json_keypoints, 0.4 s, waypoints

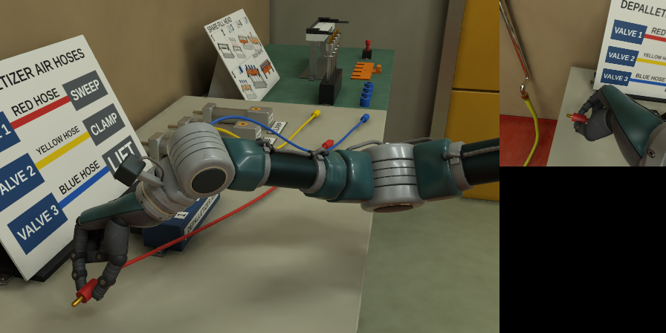R 752 -81 917, 23 39 -89, 91 -42 5, 6, tips 15 31 124, 16 58 125, 7 45 63, -10 42 56, -22 41 51. Base. Camera 484 447 1332, 10 -91 -41, -99 -10 -1
{"arm": {"points": [724.3, -128.4, 1023.7, 740.0, -75.6, 916.3, 763.5, -86.5, 917.5], "thumb": [15.2, 31.0, 124.1], "index": [15.7, 58.4, 125.5], "middle": [6.7, 45.3, 62.9], "ring": [-10.3, 42.0, 56.4], "little": [-21.8, 41.5, 51.3]}, "base": [0.0, 0.0, 0.000]}

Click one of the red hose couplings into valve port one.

{"arm": {"points": [732.4, -110.3, 1067.3, 741.1, -90.8, 948.8, 759.8, -97.6, 950.7], "thumb": [17.6, 45.0, 120.2], "index": [17.9, 45.4, 121.5], "middle": [6.6, 45.3, 62.7], "ring": [-10.5, 42.2, 56.1], "little": [-21.1, 40.6, 51.9]}}
